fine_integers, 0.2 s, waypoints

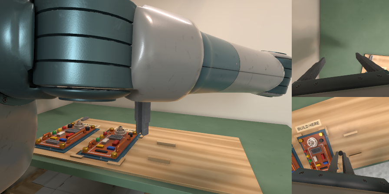R 475 -242 84, -1 0 -100, -56 -83 1, 16. L 805 275 112, 0 0 -100, 8 -100 0, 128. Base. Camera -135 -332 328, 97 13 -20, 14 -99 3
47463,-24220,8445,29994,-9089,-125,1632,80450,27503,11171,-31372,-1316,-41,12800,0,0,0

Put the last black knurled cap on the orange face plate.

51095,-18632,8448,29602,-10401,-20,0,80436,27515,11200,-31391,-1318,-36,12800,3,4,0
